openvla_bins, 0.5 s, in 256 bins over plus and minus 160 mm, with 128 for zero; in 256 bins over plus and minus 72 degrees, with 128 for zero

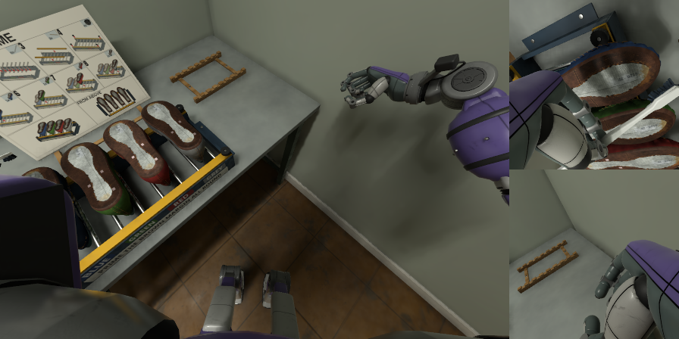R 228 -193 484, -82 30 49, -2 -87 50, 13, tips 17 27 107, 17 67 108, 6 44 74, -10 40 66. L -534 -9 368, 68 -49 55, -16 -83 -53, 0, tips 15 -38 124, 22 -53 125, 4 -52 125, -12 -50 121. Base. Head 6 63. Camera 536, 0 -45 -89

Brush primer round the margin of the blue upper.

128 128 128 128 128 128 34 128 128 128 128 128 128 128 128 128 128 128 128 128 136 138 128 128 128 0 129 128 128 128 128 128 128 128 128 128 128 128 128 128 128 128 128
